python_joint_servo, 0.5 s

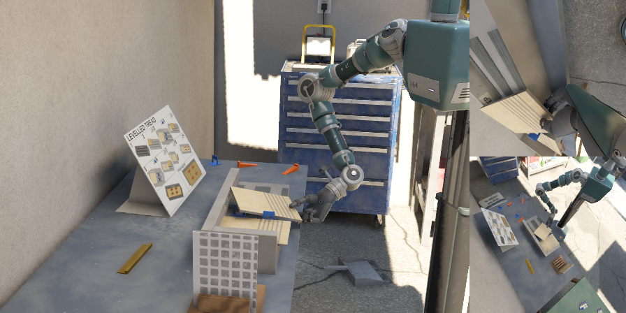R joints 38 51 -124 102 -52 -72 -56, 368 -204 68, 97 21 13, 16 -12 -98, 11, tips 15 35 125, 23 63 126, 7 58 126, -10 40 66, -21 39 60. Torso joints 875. Base. Camera 1114 1320 809, -33 -89 -32, -94 34 1
arm.servo_j([0.669, 0.884, -2.170, 1.786, -0.902, -1.265, -0.977])
arm.gripper.move(0.011)
arm.move_thumb(0.015, 0.035, 0.125)
arm.move_index(0.023, 0.063, 0.126)
arm.move_middle(0.007, 0.058, 0.126)
arm.move_ring(-0.010, 0.040, 0.066)
arm.move_little(-0.021, 0.039, 0.060)
torso.move(0.875)
base.move(0.000, 0.000, 0.000)

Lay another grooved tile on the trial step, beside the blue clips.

arm.servo_j([0.671, 0.884, -2.169, 1.784, -0.904, -1.267, -0.977])
arm.gripper.move(0.000)
arm.move_thumb(0.016, 0.044, 0.122)
arm.move_index(0.023, 0.051, 0.124)
arm.move_middle(0.006, 0.051, 0.124)
base.move(0.000, 0.000, -0.001)
